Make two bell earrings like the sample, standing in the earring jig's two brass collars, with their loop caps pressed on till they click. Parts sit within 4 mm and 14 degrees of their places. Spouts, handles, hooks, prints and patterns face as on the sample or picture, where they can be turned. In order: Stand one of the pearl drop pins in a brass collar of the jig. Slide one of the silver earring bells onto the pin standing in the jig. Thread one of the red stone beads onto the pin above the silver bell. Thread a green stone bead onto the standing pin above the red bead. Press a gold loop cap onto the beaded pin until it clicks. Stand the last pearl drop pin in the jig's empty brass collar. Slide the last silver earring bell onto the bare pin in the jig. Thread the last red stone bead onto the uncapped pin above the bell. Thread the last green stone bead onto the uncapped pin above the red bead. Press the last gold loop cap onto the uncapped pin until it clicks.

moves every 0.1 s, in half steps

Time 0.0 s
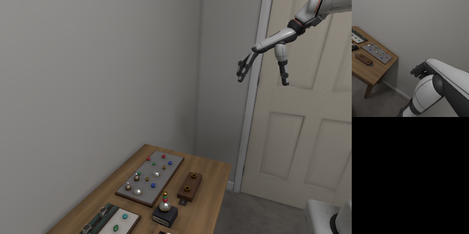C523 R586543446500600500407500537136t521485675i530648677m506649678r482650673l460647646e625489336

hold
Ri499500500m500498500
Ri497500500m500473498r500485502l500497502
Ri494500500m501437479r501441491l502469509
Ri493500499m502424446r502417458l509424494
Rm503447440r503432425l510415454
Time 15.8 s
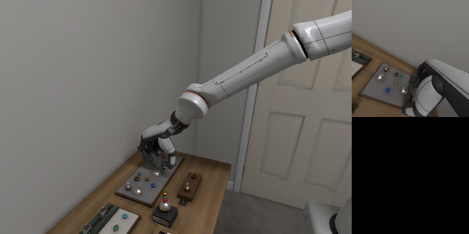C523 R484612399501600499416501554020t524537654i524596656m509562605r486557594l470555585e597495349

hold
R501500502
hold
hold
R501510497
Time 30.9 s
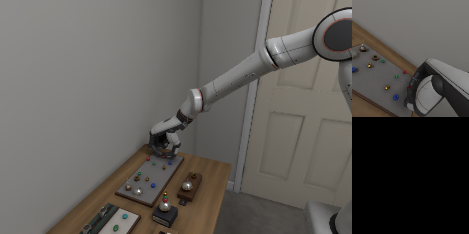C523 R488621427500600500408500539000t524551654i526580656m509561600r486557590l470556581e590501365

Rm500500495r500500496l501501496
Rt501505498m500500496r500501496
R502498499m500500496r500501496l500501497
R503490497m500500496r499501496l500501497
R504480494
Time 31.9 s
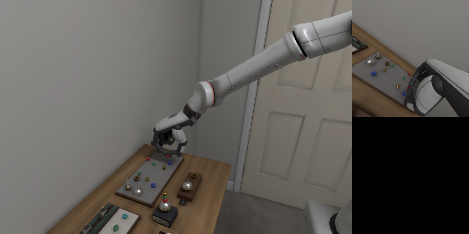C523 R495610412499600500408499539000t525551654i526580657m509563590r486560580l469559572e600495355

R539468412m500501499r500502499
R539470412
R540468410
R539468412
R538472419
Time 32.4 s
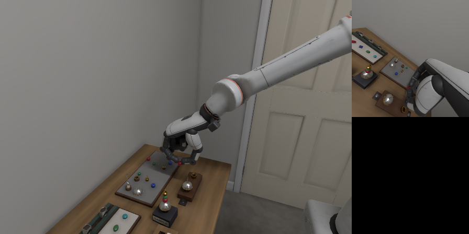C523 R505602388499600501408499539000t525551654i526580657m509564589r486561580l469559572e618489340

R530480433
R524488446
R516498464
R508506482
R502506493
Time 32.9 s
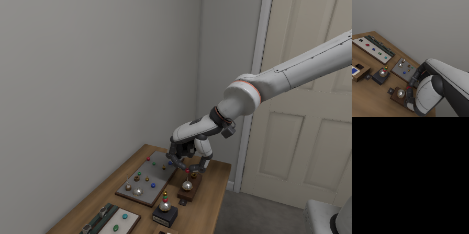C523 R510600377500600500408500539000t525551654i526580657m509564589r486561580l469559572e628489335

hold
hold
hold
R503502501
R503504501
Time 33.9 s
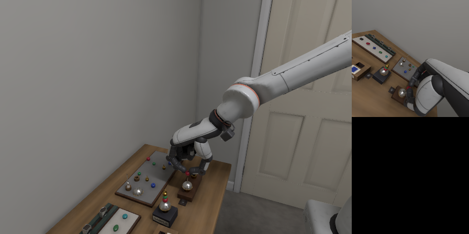C523 R510603377500600500408500539000t525551654i526580657m509564589r486561580l469559572e627489336

R503506501
R501506502
R500506500
R502506499
R502508499
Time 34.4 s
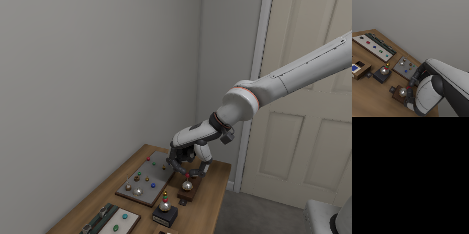C523 R510605377500600500408500539000t525551654i526580657m509564589r486561580l469559572e626489336

R503510501
R501510502
R500510500
R502510499
R502508499
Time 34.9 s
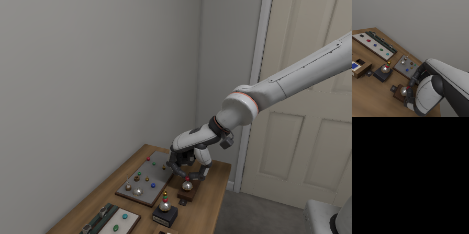C523 R510608377500600500408500539000t525551654i526580657m509564589r486561580l469559572e624489337

R501508502
R501510502
R502510499
R502506499
hold
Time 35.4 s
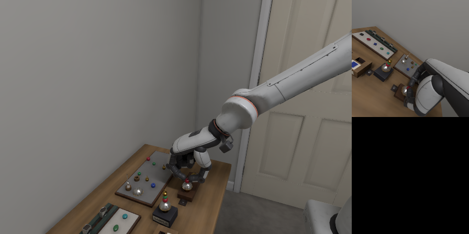C523 R510610378500600500408500539000t525551654i526580657m509564589r486561580l469559572e623489337

hold
hold
hold
R500502500
hold
R502498499
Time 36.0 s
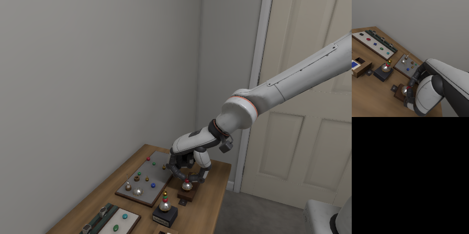C523 R510610378500600500408500539000t525551654i526580657m509564589r486561580l469559572e623489338

hold
R501500502
R501500502
hold
hold
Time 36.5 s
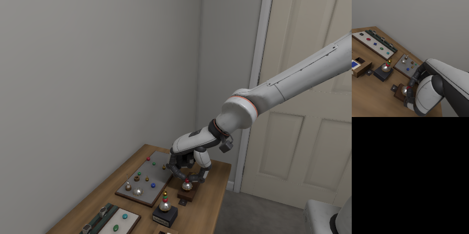C523 R510610378500600500408500539000t525551654i526580657m509564589r486561580l469559572e623489337

Rt501504499
Rt500502499i500498499
Rt500499500i500501500
hold
Rt500498500i500503500
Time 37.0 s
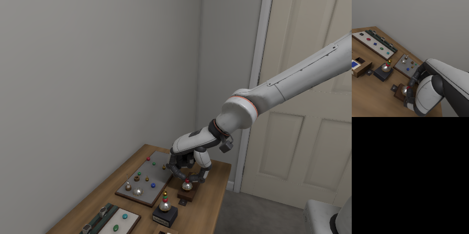C523 R510610378500600500408500539000t525551655i526580657m509564589r486561580l469559572e623489337

Rt500497500i500503500
Ri499504500m500498506r500497504l501498504
Rt500499500m500497510r500496505l500498504
Rm500498511r500498508l501498508
R502488499t500498500i500502500m500500509r500499505l501498506
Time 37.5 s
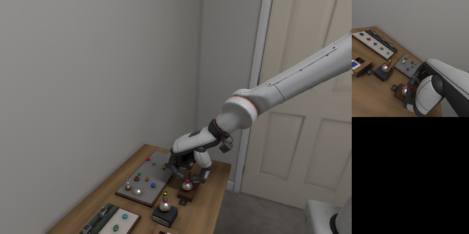C523 R510610378500600500408500539004t524548655i525585657m509561599r486558585l469557577e623489337

R500474500m500502505l500500504
R497462503m500500503r500500503l500500502
R491460505500498500500m499500502r500500503l501500503
R473470514500496500500r500500503l501500502
R456486525500494500500m500500501r500500503l501500502
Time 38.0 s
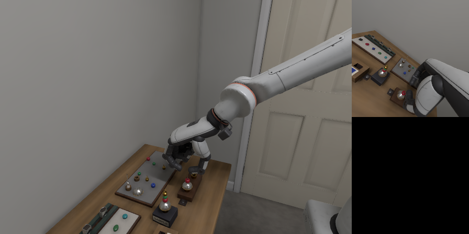C523 R507602379500600500407500537007t524546654i525587657m509562605r486557591l470556583e624489337

R440502534500490500500r500500503
R428512540500486500500l500499501
R423520544500484500500
R419522546501482502500
R418520544500482504500
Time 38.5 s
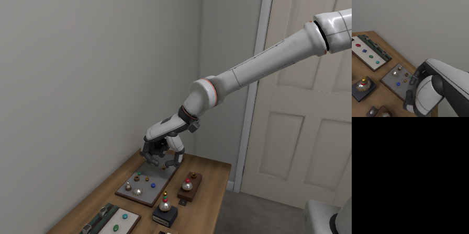C523 R487605390502600500403502524007t524546655i525587657m509562605r486557594l470555585e603493347

R420520543500484504500
R433518538501488504500
R446516531501492504500
R463514521
R481512512
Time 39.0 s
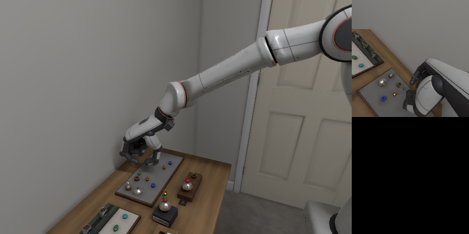C523 R470611399501600500401501514007t524546655i525587657m509562605r486557594l470555585e586501357

R493506505
R498502501501500502500
hold
hold
hold
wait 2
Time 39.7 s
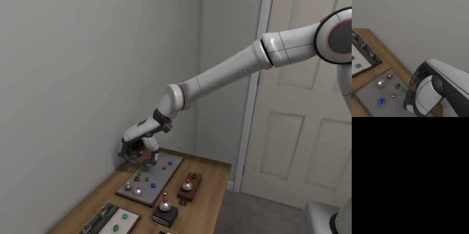C523 R469612400500600500401500514007t524546655i525587657m509562605r486557594l470555585e585502358

R502496499
hold
hold
hold
R499510498
R497522497
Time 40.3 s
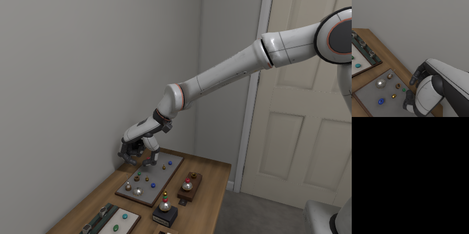C523 R468613399500600500401500514007t524546655i525587657m509562605r486557594l470555585e584502358

R497532497
R497532499
R499526498
R502514499
R502506499
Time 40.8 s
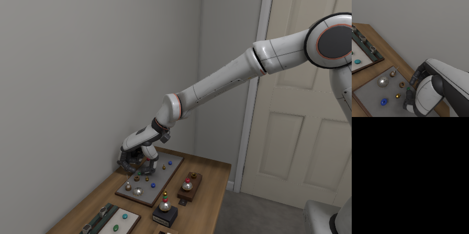C523 R467620399500600500401500514007t524546655i525587657m509562605r486557594l470555585e581504359

hold
hold
Rt500503500i500497499
Rt500505500i500494500
hold
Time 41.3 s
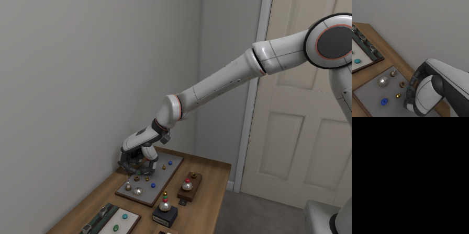C523 R467621399500600500401500514001t524550654i525583657m509562605r486557594l470555585e581504359

Rt500503500i501495500
Rt500503500i501494499
Ri501494500
Rt500503500i500495500
Rt500501499i500499499r500500499
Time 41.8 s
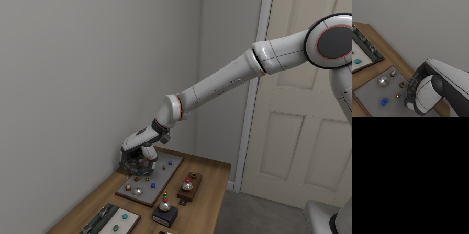C523 R467620399500600500401500514000t524552655i526578658m509562605r486557594l470555585e581504359

Rt500503498i500497497m500500497r500500497l501501497
Rt501504497i501496496m500499495r500500496l501501496
Rt501505498i501495498r500500496
Ri501495498m500500495r500500496l501501496
Rm500500495r500500496
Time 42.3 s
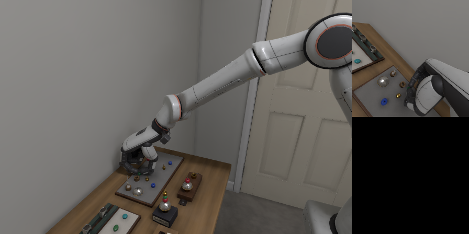C523 R467621399500600500401500514000t525552655i526578657m509561599r486557588l470557579e581504359

Rm500500496r500500496l501501497
Rm500500496r499501496l500501497
Rm500500496r499501496l500501497
R504490499m500500496r500501496l500501497
R506480498m500501497r500501497l500501497
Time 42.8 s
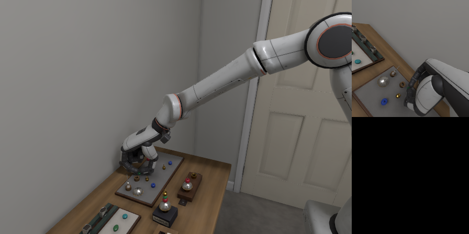C523 R468619399500600500401500514000t525552655i526578657m509561592r486558582l470558574e581504359

R515466494
R527458487500502500500m500502498r499502498l500501498
R547454478500506500500
R564456467500510500500
R576462463500514500500
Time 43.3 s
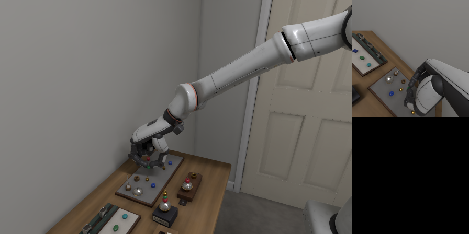C523 R479608393499600500402499520000t525552655i526578657m509563590r486560580l469560572e593497353

R581468460499516498500
R582472458499516498500
R582472458499516498500
R579474459499514496500
R574476463499512496500
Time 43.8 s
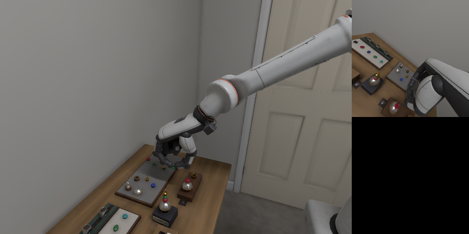C523 R501601382498600500406499534000t525552655i526578657m509563590r486560580l469560572e616489340

R563482469499510496500
R548490475499506496500
R530500484
R516506492
R506506498499500498500
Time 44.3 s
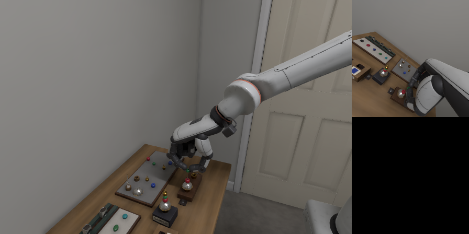C523 R510600377499600500407499538000t525552655i526578657m509563590r486560580l469560572e629489335

hold
hold
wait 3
R500500500
hold
hold
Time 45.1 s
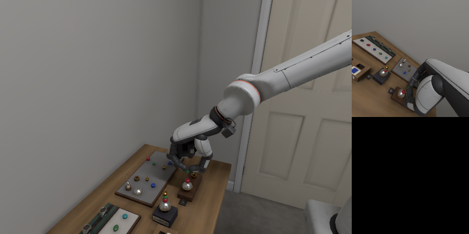C523 R510600377500600500408500538000t525552655i526578657m509563590r486560580l469560572e628489335

hold
R501502502
R501504502
R503506501
R503506501
R502506499
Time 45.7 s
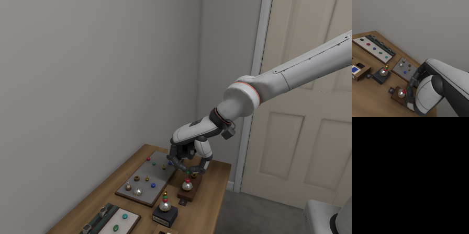C523 R510602378500600500407500538000t525552655i526578657m509563590r486560580l469560572e627489336

R500506500
R500506500
R503506501
R503504501
R502504499
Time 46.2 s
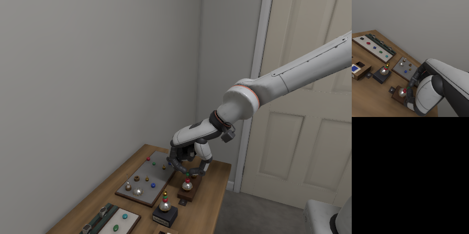C523 R510603378500600500408500538000t525552655i526578657m509563590r486560580l469560572e626489336

R502506499
R500508500
R501508502
R501508502
R502508499
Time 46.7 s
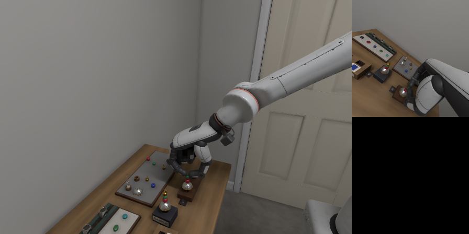C523 R510606378500600500407500538000t525552655i526578657m509563590r486560580l469560572e625489336

R502508499
R502506499
hold
hold
Rt500503499i501497499
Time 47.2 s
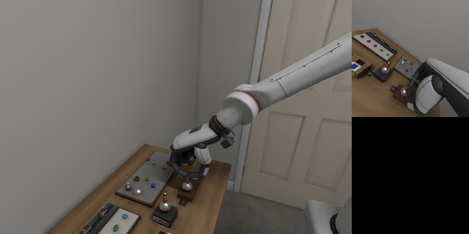C523 R510607377500600500407500538000t525552655i526578657m509563590r486560580l469560572e625489337

R501500502t500500499i500499500
Rt500499500i500501500
Rt500498500i499502500
Rt500497500i499503500
Rt500495500i499507500m500499505r500498503l500499502
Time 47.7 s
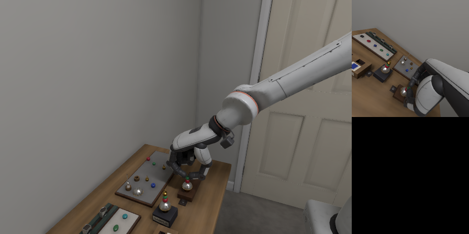C523 R510607378500600500408500538000t524550655i526579657m509563590r486560580l469560572e624489337

Rt500498500m500499508r500498509l501497508
Ri500504499m500500508r500498508l501498505
Rt500501500m500500505l501497505
Rm499500503r500500503l501498504
R502492499t500499500i500502500m499500503r500500503l501498504
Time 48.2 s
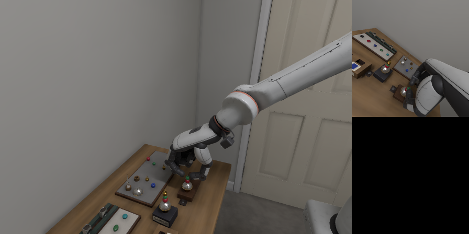C523 R510607378500600500407500538004t524548655i526585656m509562599r486557589l470555580e624489337

R502480499m500500503r500500503
R498470505m500500503r500500503l500500502
R492468514500498500500t500499500m500500503r500500503
R485478527500494500500m500500503l500501502
R476494543500488500500
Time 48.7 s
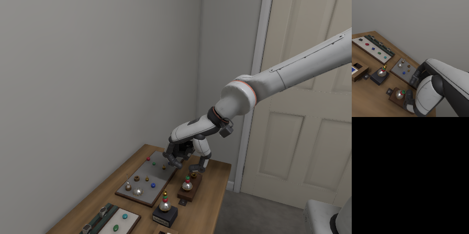C523 R508601381499600500407499536007t524547655i526588657m509562604r486557594l469555584e625489337

R469508554500484500500m500500502
R465516560500480500500
R462520564500478500500
R461522566501476502500
R458524570501476502500
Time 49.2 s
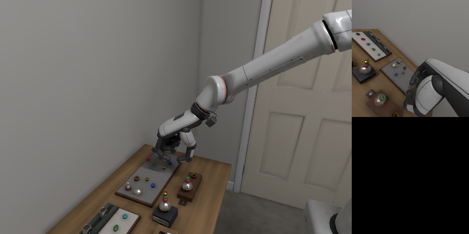C523 R498605397501600500401501517007t524546655i526588657m509562606r486557594l469555585e608491348

R463522566501480502500
R472518551501486502500
R482516532501492502500
R491514516
R498506505
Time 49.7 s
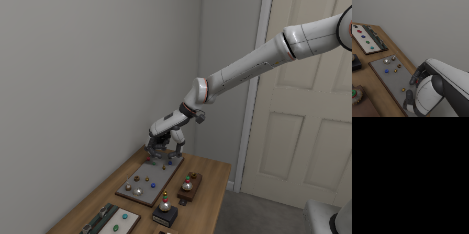C523 R491611409501600499400501505007t524546655i526588657m509562606r486557594l469555585e596497359

R501500502501500502500
hold
hold
hold
hold
R503498497
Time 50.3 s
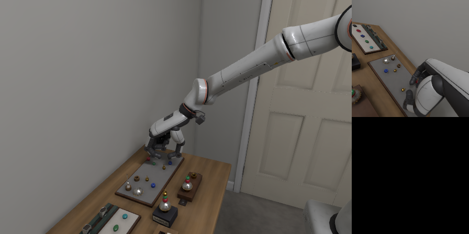C523 R490611409500600500400500505007t524546655i526588657m509562606r486557594l469555585e596497359

R503496497
hold
hold
hold
R499510498
R494524496
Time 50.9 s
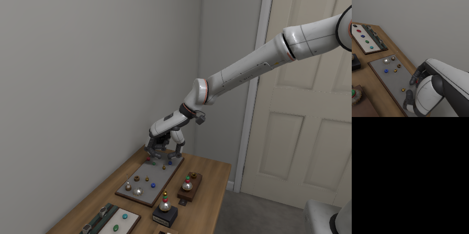C523 R490612409500600500400500505007t524546655i526588657m509562606r486557594l469555585e596497359

R496532495
R499532496
R499524498
R500516500
R502506499
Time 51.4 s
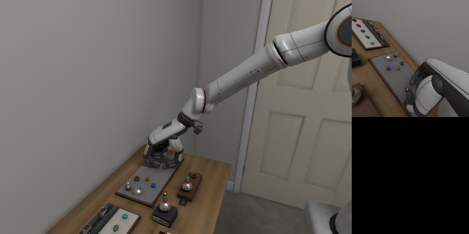C523 R489619408500600500400500505007t524546655i526588657m509562606r486557594l469555585e592499361

hold
hold
Rt500503500i500497500
Rt500505500i500495500
Ri500495500
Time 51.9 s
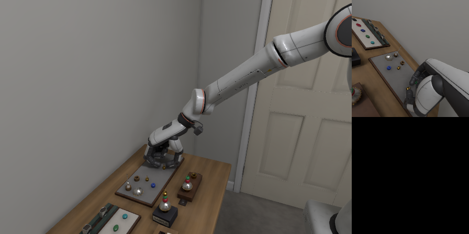C523 R489620408500600500400500505003t524549655i526585657m509562606r486557594l469555585e592499361

Rt500503500i500495500
Rt500503500i500495500
Ri501495500
Rt500503500i501495500
Rt500504500i501495500
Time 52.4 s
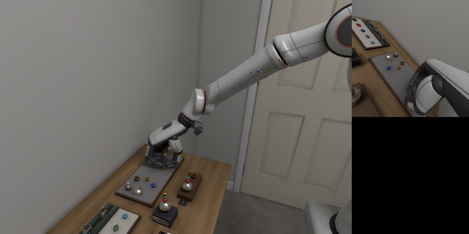C523 R489620408500600500400500505000t524554655i526578657m509562606r486557594l469555585e592499361

Rt500504500i500496500
Rt500501499i500498499
Rt501502498i501496497m500500497r500500497l501500498
Rm500500496r500500496l501501496
Rt500504498i500496498m500500495r500500496
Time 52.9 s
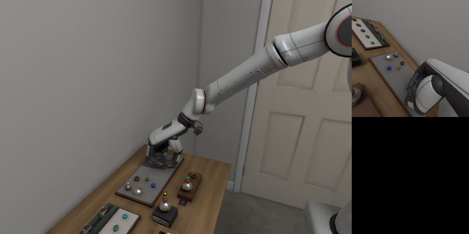C523 R489620408500600500400500505000t525555654i527575656m509562603r486557592l470556582e593499361

Rm500500496r500501496l500501497
Rt500504499i500496499m500500496r500501496l500501497
Rt501505498i501496498m500500496r500501496l500501497
Rm500500496r500501497l500501497
hold
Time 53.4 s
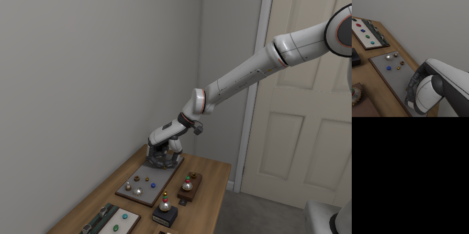C523 R489620408500600500400500505000t524556654i527574656m509562596r486558586l469558577e593499361

R503492497t501506498i501495498m500501497r500501497l501500498
R506480493
R511466485501504502500t501507497i501493497m500501497r499501497l500501498
R520460473500510500500t501508496i501492496l500501498
R532456456500518500500t501509496m500500497r499501497l500501498
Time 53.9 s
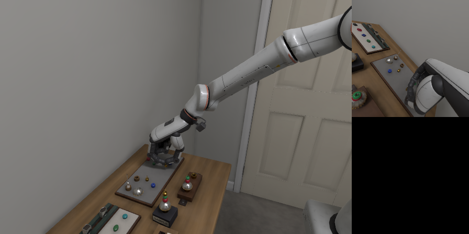C523 R492614405500600500400500508000t524556654i527574656m509563592r485560582l469559574e598496356

R541458444500524500500
R542462441502524499500
R536468448501524497500
R534470449499524498500
R535472450499522498500
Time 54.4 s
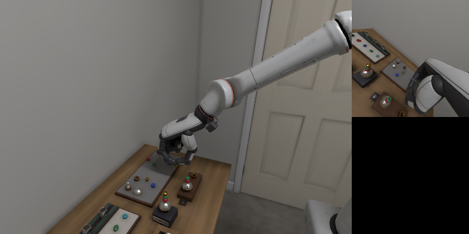C523 R502604390499600500405499531000t524557654i527574657m509563590r485560580l469559573e615490342

R536472450499522498500m500501499r500501499l500500499
R533476453499518498500
R529482459499514498500
R521492471499510498500
R511502485
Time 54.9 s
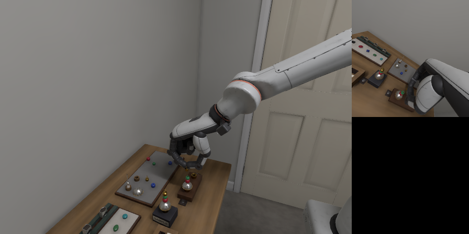C523 R510599379499600500411499546000t524557654i527574657m509564589r485561580l468559572e629489335

R506506493
R501502497499500498500
hold
hold
hold
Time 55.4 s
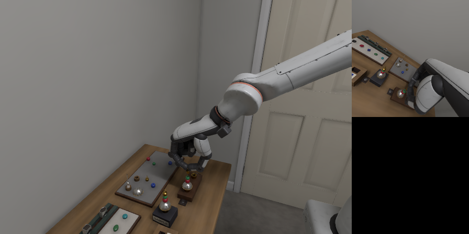C523 R510599378500600500412500547000t524557654i527574657m509564589r485561580l468559572e629489335

hold
hold
R501500502
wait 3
R503502501
R503504501
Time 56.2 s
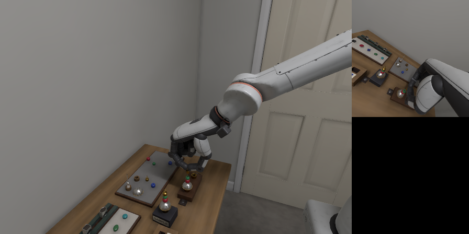C523 R510600378500600500412500547000t524557654i527574657m509564589r485561580l468559572e629489335

R503506501
R503506501
R503506501
R500506500
R500506500
